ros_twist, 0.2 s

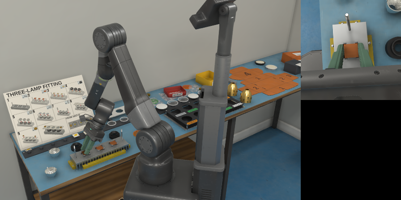R 417 -117 64, 39 38 -84, 71 -71 0, 29. Base. Camera -124 1055 975, 17 -87 -46, -98 -19 -1

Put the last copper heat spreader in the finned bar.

twist: {linear: {x: -0.002, y: 0.003, z: -0.025}, angular: {x: 0.00, y: 0.01, z: -0.04}}
gripper: {position: 0.044}
cmd_vel: {linear: {x: 0.000, y: 0.000}, angular: {z: 0.00}}
